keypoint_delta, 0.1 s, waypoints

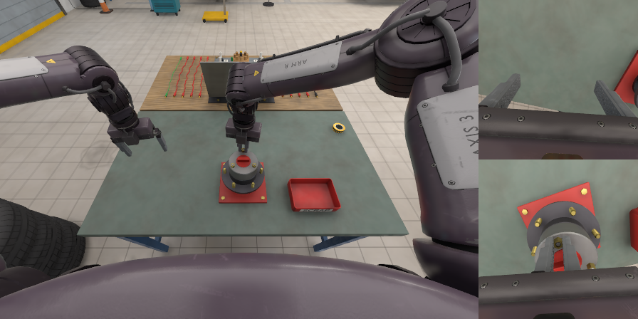R 16 500 395, 1 100 0, 97 -1 -22, 12. L -320 468 364, 0 100 0, 98 0 18, 110. Base. Head 0 55. Camera 684, 0 82 57, 100 0 0

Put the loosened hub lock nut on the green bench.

R500498500513501484487501516 L500500499500500501500500501 B500500500 E501500
